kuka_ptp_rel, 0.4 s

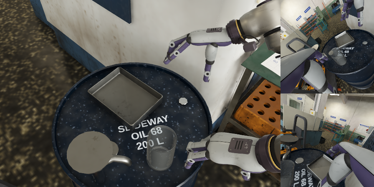R joints 4 -9 119 -56 21 64, 473 -391 270, 35 17 -92, 85 -48 24, 106, tips 16 -12 136, 28 115 137, 6 116 138, -18 116 134. L joints -52 27 92 -34 45 36, 452 -102 247, 0 0 -100, -86 51 0, 106, tips 17 12 136, 28 -115 137, 6 -116 138, -18 -116 134. Camera 649 124 822, -4 -62 -79, -100 8 -1

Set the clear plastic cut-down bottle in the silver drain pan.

R: PTP_REL {A1 4.50, A2 3.55, A3 5.30, A4 -3.72, A5 -19.03, A6 12.01}
